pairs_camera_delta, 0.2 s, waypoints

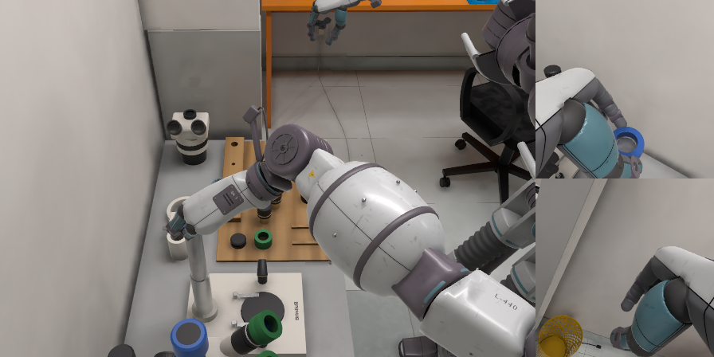R 166 -436 1635, -17 68 71, -97 -24 -1, 15, tips 22 33 154, 23 83 155, 9 55 93. L -134 74 939, -40 31 87, 71 -50 50, 29, tips 22 -23 153, 22 -89 155, 8 -55 79. Base. Camera 1893, 0 -71 -70

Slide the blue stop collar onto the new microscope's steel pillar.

R: position x=+0 y=+0 z=+1 grip=+1 thumb thumb_x=+0 thumb_y=+0 thumb_z=+0 index index_x=+0 index_y=+0 index_z=+0 middle middle_x=+0 middle_y=+0 middle_z=+0 | L: position x=+0 y=+4 z=+4 grip=-15 thumb thumb_x=+2 thumb_y=-18 thumb_z=-3 index index_x=+2 index_y=+16 index_z=-3 middle middle_x=+0 middle_y=+0 middle_z=+0 | base forward=+0 left=+0 turn_left=+0.0
